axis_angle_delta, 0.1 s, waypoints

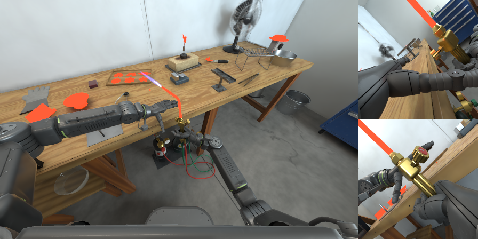R 448 35 762, -34 94 4, 94 33 10, 0, tips 20 54 91, 17 37 54, 4 34 55, -9 31 49, -18 30 46. L 544 63 789, 24 -35 -90, -54 72 -43, 81, tips 89 15 58, 23 -120 82, 4 -129 86, -15 -122 82, -33 -103 72. Base. Head 0 49. Camera 132 1 1239, 66 0 -75, 0 -100 0

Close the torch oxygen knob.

right position: 0.1 -0.1 -0.1; rotation: -0.47 0.88 -0.04 0.2; thumb: 0.1 1.0 -0.7; index: 0.0 0.0 -0.2; middle: 0.0 0.1 0.0; ring: -0.1 0.4 -0.2; little: 0.1 0.2 -0.3
left position: 0.0 0.0 0.0; rotation: -0.05 0.00 1.00 0.4; thumb: 0.0 0.0 0.0; index: 0.0 0.0 0.0; middle: 0.0 0.0 0.0; ring: 0.0 0.0 -0.1; little: -0.1 0.1 0.1
base: 0.0 0.0 0.0
